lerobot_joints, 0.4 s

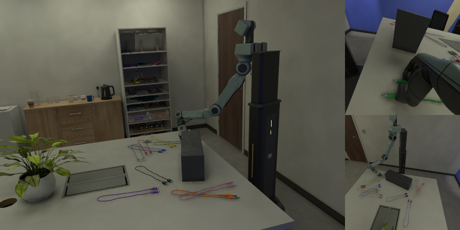R joints -31 27 57 35 -107 -89, 398 315 751, -27 -23 -93, -65 76 0, 14, tips 22 33 129, 23 80 130, 8 53 90, -13 48 80. Torso joints 662. Base. Camera -1241 1668 1574, 78 -57 -26, -60 -80 -5
{"j1.pos": -31.2, "j2.pos": 27.0, "j3.pos": 56.9, "j4.pos": 34.9, "j5.pos": -107.3, "j6.pos": -88.5, "grip.pos": 12, "thumb_x.pos": 21.6, "thumb_y.pos": 33.2, "thumb_z.pos": 128.6, "index_x.pos": 23.1, "index_y.pos": 79.7, "index_z.pos": 130.3, "middle_x.pos": 7.8, "middle_y.pos": 52.6, "middle_z.pos": 89.7, "ring_x.pos": -13.3, "ring_y.pos": 48.4, "ring_z.pos": 80.0, "t1.pos": 662.1, "forward.pos": 0.0, "left.pos": 0.0, "turn_left.pos": 0.0}

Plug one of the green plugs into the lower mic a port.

{"j1.pos": -31.1, "j2.pos": 27.0, "j3.pos": 56.7, "j4.pos": 34.9, "j5.pos": -107.2, "j6.pos": -88.7, "grip.pos": 9, "thumb_x.pos": 22.1, "thumb_y.pos": 36.5, "thumb_z.pos": 128.5, "index_x.pos": 23.6, "index_y.pos": 76.2, "index_z.pos": 130.3, "middle_x.pos": 7.8, "middle_y.pos": 52.1, "middle_z.pos": 89.7, "ring_x.pos": -13.7, "ring_y.pos": 48.4, "ring_z.pos": 79.9, "t1.pos": 662.0, "forward.pos": 0.0, "left.pos": 0.0, "turn_left.pos": 0.0}
